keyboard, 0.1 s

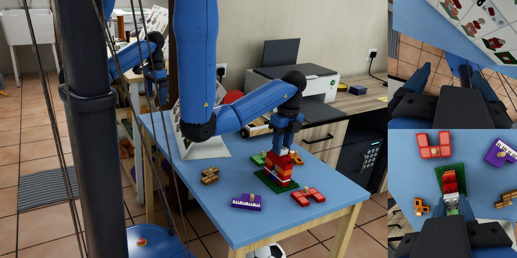R 301 506 876, 0 100 0, -89 0 -45, 31. L -138 458 1170, 0 100 0, 61 0 -79, 94. Base. Camera 631, 1 45 89, 100 -3 0

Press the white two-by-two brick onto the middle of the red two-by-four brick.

R> z21
